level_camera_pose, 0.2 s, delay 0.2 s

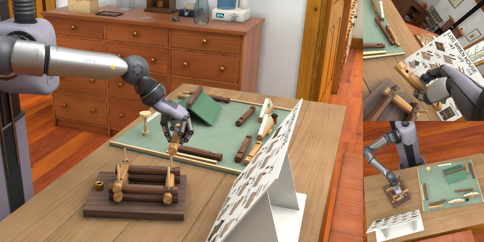R -5 482 1053, 1 100 2, 99 -1 -12, 16, tips 12 25 104, 20 53 105, 5 53 105, -8 36 47. Base. Camera 643, 1 38 92, 100 -2 0
R499621513501600502599499488016t500500500i500500500m500500500r500500500 B500500500

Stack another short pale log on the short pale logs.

R495627506501600502600499495001t501511497i499494498m500495498r500499501
